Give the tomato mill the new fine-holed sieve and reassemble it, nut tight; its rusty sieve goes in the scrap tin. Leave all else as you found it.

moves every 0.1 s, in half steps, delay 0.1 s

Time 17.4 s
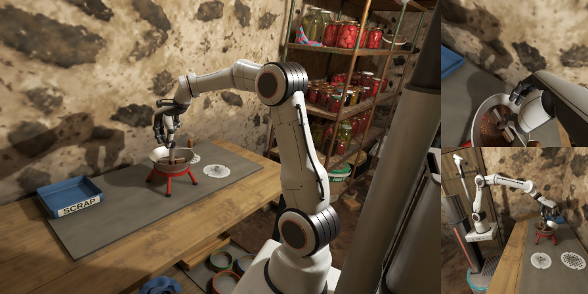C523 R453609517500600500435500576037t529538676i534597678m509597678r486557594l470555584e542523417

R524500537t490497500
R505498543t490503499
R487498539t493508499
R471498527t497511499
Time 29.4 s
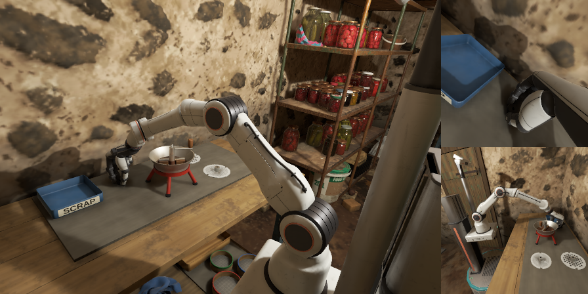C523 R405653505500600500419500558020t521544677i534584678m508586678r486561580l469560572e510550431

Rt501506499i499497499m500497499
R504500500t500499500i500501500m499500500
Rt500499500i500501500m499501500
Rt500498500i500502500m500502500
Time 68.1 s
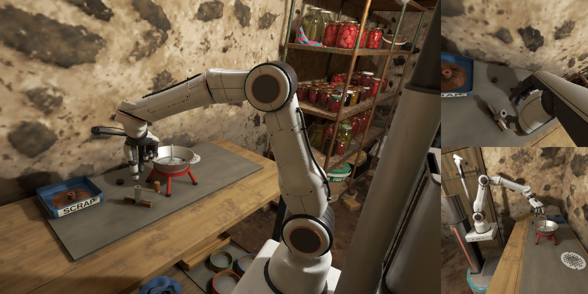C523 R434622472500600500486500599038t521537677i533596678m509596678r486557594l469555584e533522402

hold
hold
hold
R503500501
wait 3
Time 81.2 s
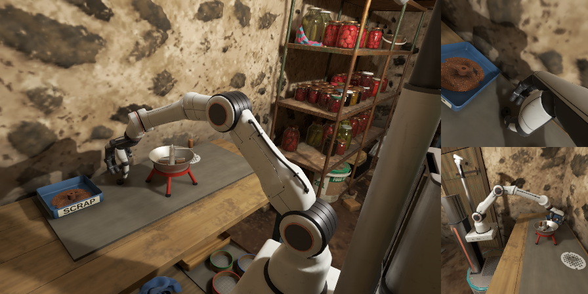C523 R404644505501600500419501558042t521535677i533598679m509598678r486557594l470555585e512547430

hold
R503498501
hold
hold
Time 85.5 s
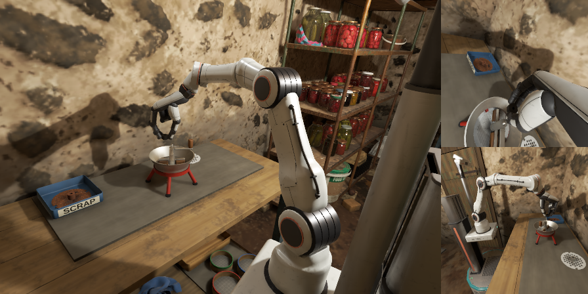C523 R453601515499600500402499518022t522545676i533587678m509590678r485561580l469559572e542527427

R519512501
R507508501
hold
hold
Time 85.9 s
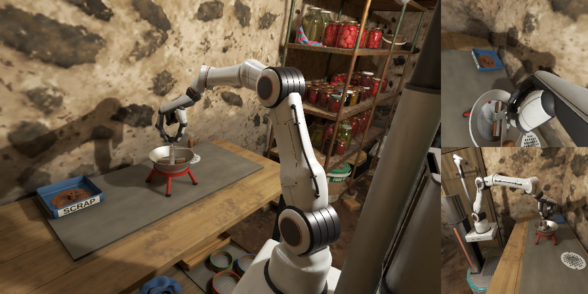C523 R458604516500600500401500515022t522545676i533587678m509590678r485561580l469559572e543527428

hold
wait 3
R503500496
R503502494
R503506494
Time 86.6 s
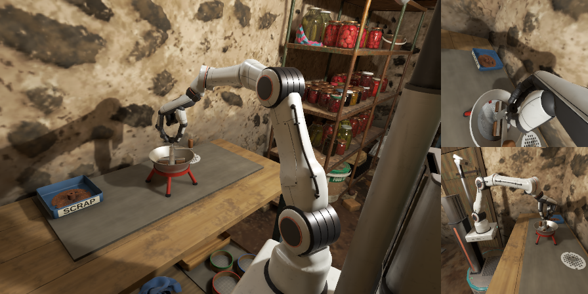C523 R459604516500600500401500515022t522545676i533587678m509590678r485561580l469559572e543527427

R503510494
R503514496
R501514497
R502512499
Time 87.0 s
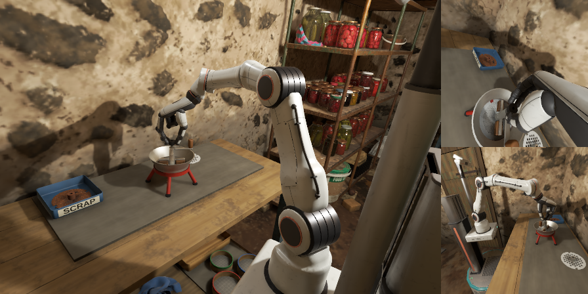C523 R459607515500600500401500515022t522545676i533587678m509590678r485561580l469559572e543527427

R502508499
hold
hold
R501502497500524500500
R501502497500550500500
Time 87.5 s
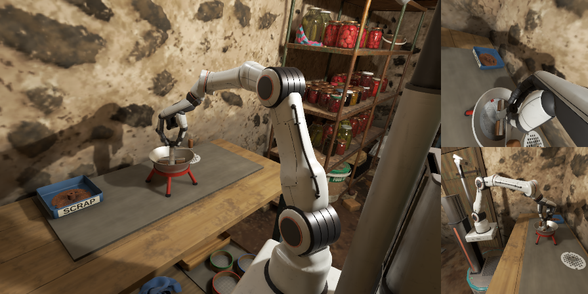C523 R459608515500600500401500515022t522545676i533586677m509589678r485561580l469559572e543527427

R503502496502558499500
R501500497502554499500
R501498497502536499500
R503494496
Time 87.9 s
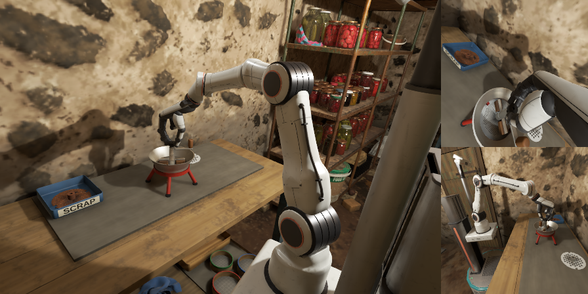C523 R459608515500600500414500551022t521545676i533586677m509589678r485561580l469559572e546523419

R504492498
R504490498t501512497m499492497
hold
hold
hold
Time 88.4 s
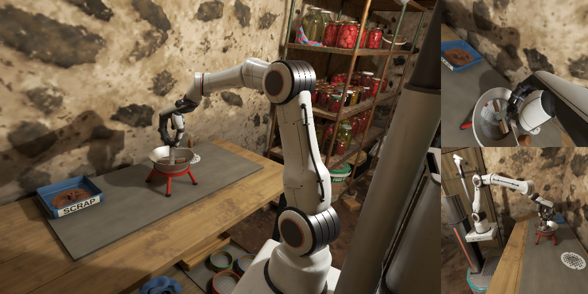C523 R459608515500600500417500556022t521545676i533587678m508590678r485561580l469559572e546522417

R502490499t501507498i500496499m500495498
R502488499t500501500i500499500m500499500
R502490499t500499500i500501500m500501500
R497494499t500499500i499502500m500501500
R475504500t500498500i500502500m500502500
R451510501t500498500i500503500m500503500
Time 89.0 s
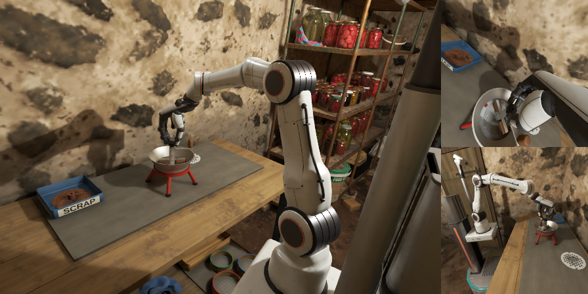C523 R459607515500600500417500556026t521543676i533588678m508591678r485561580l469559572e546522417

R446510504t502497499i500507500m500506500r500498503l501498503
R453510514i500507500r501496505l501497504
R468506529501500502500t499507498r500497509l501497508
R484502538r500500506
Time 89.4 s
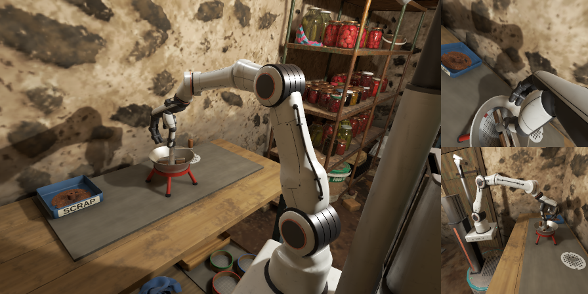C523 R448608517501600500418501557043t524532677i533596678m508597678r486558584l469557576e539527423

R506500540t496505499m501500499r500500504l501499504
R523500535t494502499r500500503l501500502
R537500523t494499500r500500503l501500503
R543502509t494496501r500500503
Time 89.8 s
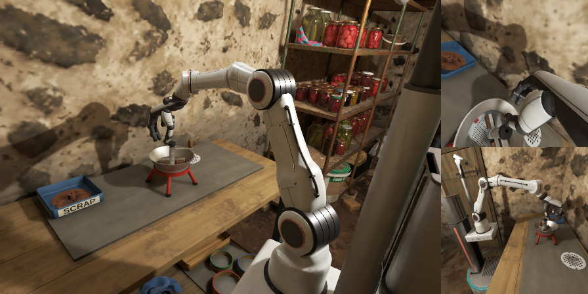C523 R448608524500600500418500557034t524541675i533597678m509597678r486558589l470555581e538529427

R541502487t496493502r500500503l500500502
R534502470t499491502r500499502
R520502460t502491502
R502502456t505492502l501500501
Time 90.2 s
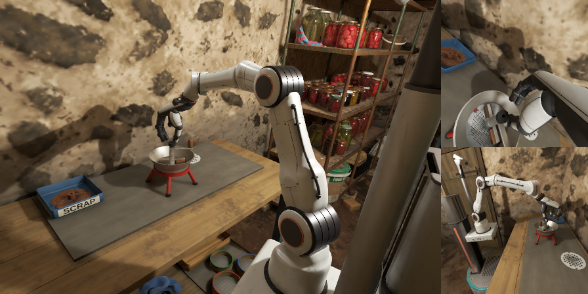C523 R456608523500600501418499557037t515538676i533597678m509597677r486557593l469555584e543525422

R481502460t507495501
R466502470t509500501
R459502488t509505500
R461500507t507509499
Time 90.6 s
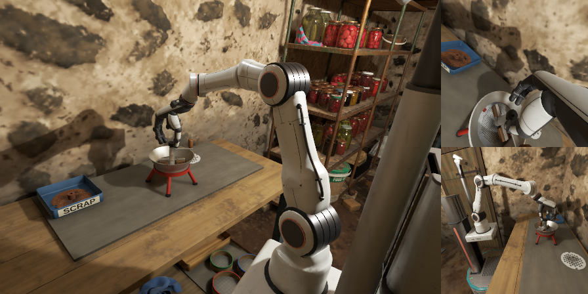C523 R453609516500600500418500557050t518525678i533597678m509597677r486557594l470555585e543524420

R470500525t503511499
R483500536t500511498
R503500539t497509499
R522500536t495506499
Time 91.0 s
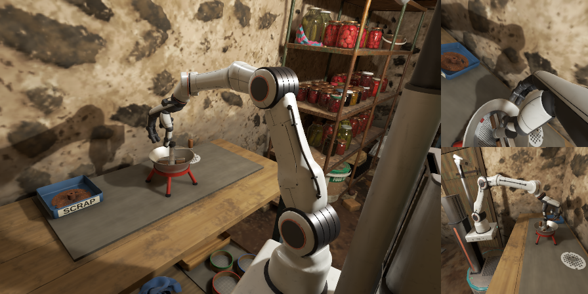C523 R446609520501600500418501557041t528535677i533597678m509597677r486557594l470555585e538528425

R536500521t493502500
R545502508t493498500
R542502489t494493501
R535502472t497490501
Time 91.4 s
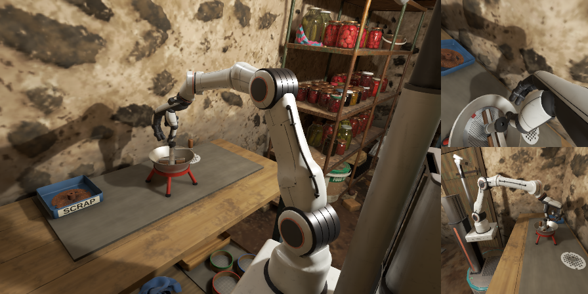C523 R452608526500600500418500557030t522546675i533597678m509597677r486557594l470555585e540528427

R519502458t500488502
R501502454t503488502
R480502458t507491502
R466502470t510498501
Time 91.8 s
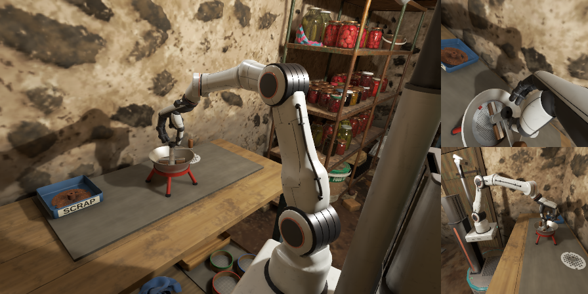C523 R456609520500600501418499557043t513533676i533597678m509597677r486557594l470555585e544524421

R459502488t510504501
R460500506t508509500
R470500525t504511499
R483500536t500512498
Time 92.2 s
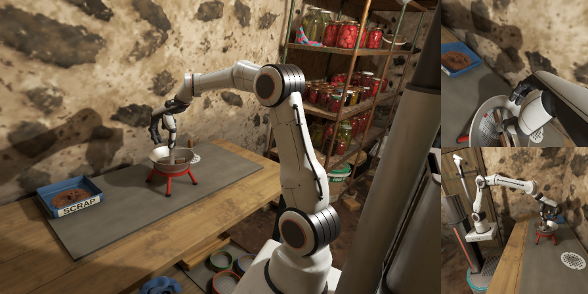C523 R449609517500600500418500557049t525526678i533597678m509597677r486557594l470555585e540525422

R503500539t497510498
R521500534t494506499
R536500521t493501500
R544502506t493497501
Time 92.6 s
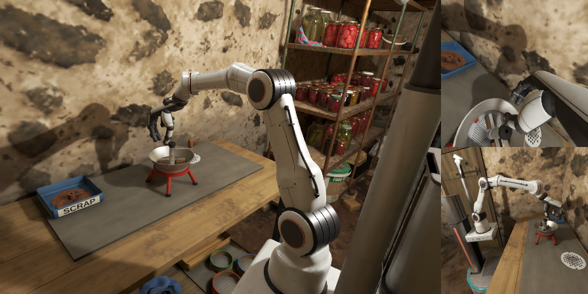C523 R448609524500600500418500557034t527542675i533597678m509597677r486557594l470555585e538529427

R543502486t495494501
R537504471t498490502
R529504453t501488502
R520504444t504488502
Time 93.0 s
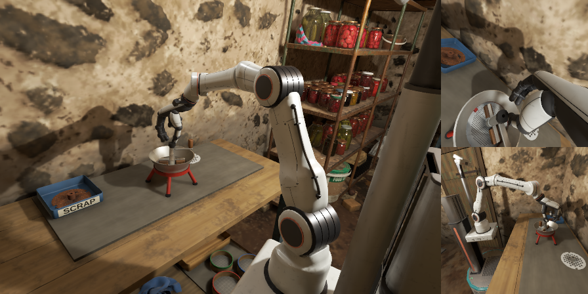C523 R456609524500600501418499557032t516544675i533597678m509597677r486557594l470555585e542526424

R510502459t506492501
Rt504498500
Rt502502500
Rt500504500
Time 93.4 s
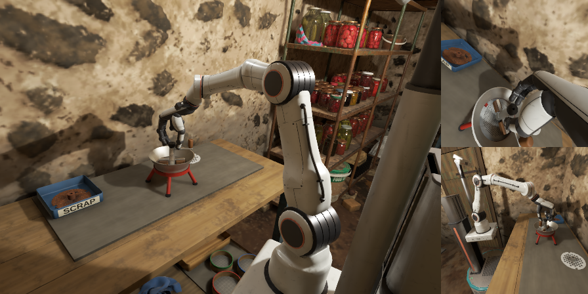C523 R458610516500600501418500557044t521532677i533597678m509597677r486557594l470555585e545522418

R498498496
R478498496
R455498497
R446498501
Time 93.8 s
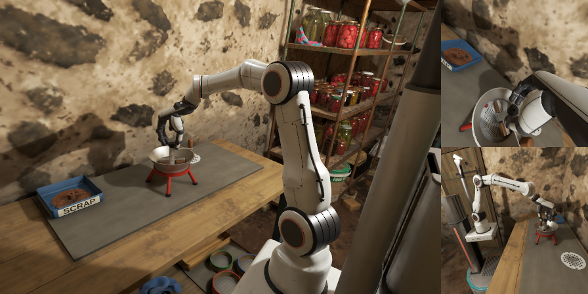C523 R455610516500600500418500557044t520532677i533597678m509597677r486557594l470555585e543524420

R450498508t501507499
R464500526t499509498
R483498541t498508498
R506498545t497505499
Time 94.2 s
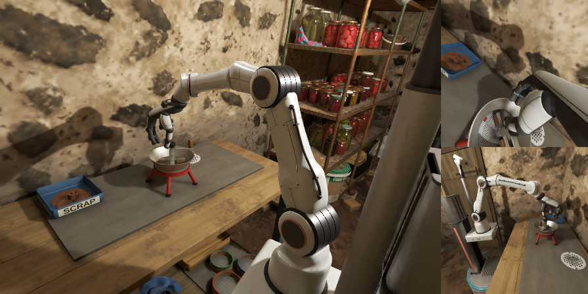C523 R446610518501600500418501557041t524535677i533597678m509597677r486557594l470555585e538527423

R526498540
R540498524t499499500
R547498507t499496501
R543498484t500495501
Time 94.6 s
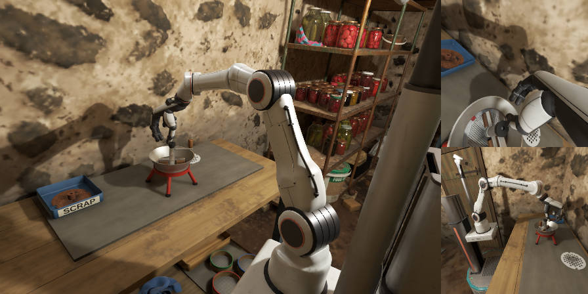C523 R450610526501600500418501557035t521541675i533597678m509597677r486557594l470555585e538529428

R538500469t500493502
R519500456t502492502
R501500450
R478500455t505496501
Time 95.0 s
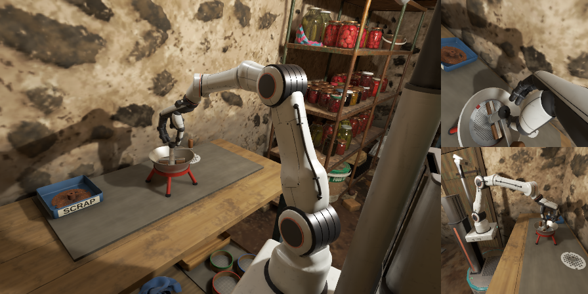C523 R457610520500600501418499557041t517534677i533597678m509597677r486557594l470555585e544524420

R462498471t506500500
R453498489t506503499
R455498508t504506499
R465500528t501508499
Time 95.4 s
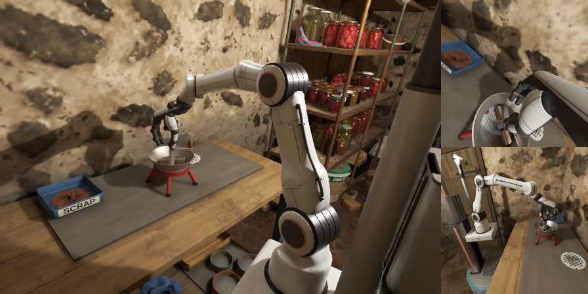C523 R451610515500600500418500557047t523529678i533597678m509597677r486557594l470555585e542524420

R481498542t499507499
R505498543t498503499
R524498541t496501500
R540498524t497498500
